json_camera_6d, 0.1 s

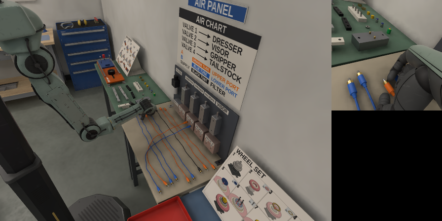R -146 39 1415, -27 64 72, 43 -59 69, 16, tips 22 31 129, 23 81 130, 8 52 89, -14 48 80. Base. Camera 889, 1 -80 -60
{"arm": {"position": [-0.146, 0.039, 1.415], "rotation": [-0.863, -0.492, 0.119, 0.428, -0.585, 0.688], "gripper": 0.016, "thumb": [0.022, 0.031, 0.129], "index": [0.023, 0.081, 0.130], "middle": [0.008, 0.052, 0.089], "ring": [-0.014, 0.048, 0.080]}, "base": [0.000, 0.000, 0.000]}

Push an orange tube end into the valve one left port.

{"arm": {"position": [-0.149, 0.043, 1.417], "rotation": [-0.856, -0.501, 0.127, 0.429, -0.550, 0.717], "gripper": 0.016, "thumb": [0.023, 0.031, 0.129], "index": [0.023, 0.082, 0.130], "middle": [0.008, 0.052, 0.089], "ring": [-0.014, 0.048, 0.079]}, "base": [0.000, 0.000, 0.000]}
